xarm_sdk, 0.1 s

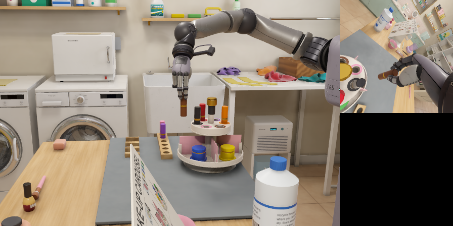R 602 -100 248, 1 1 -100, 50 86 1, 13, tips 13 26 104, 20 52 105, 5 52 105, -8 36 47. Base. Camera 1023 927 486, -33 -91 -26, -94 34 1
arm.set_servo_cartesian([602.0, -99.9, 247.6, 179.2, 0.3, 149.7])
arm.set_gripper_position(141)
arm.move_thumb(13.0, 26.2, 104.2)
arm.move_index(20.0, 52.0, 105.1)
arm.move_middle(5.2, 52.3, 105.1)
arm.move_ring(-8.3, 35.8, 47.3)
base.move(0.0, 0.0, 0.0)

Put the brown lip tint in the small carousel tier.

arm.set_servo_cartesian([538.6, -74.7, 256.4, 179.1, 0.0, 149.8])
arm.set_gripper_position(0)
arm.move_thumb(13.9, 36.0, 101.6)
arm.move_index(19.0, 46.7, 103.7)
arm.move_middle(5.0, 47.4, 103.5)
arm.move_ring(-8.3, 35.8, 47.2)
base.move(0.0, -0.1, 0.0)
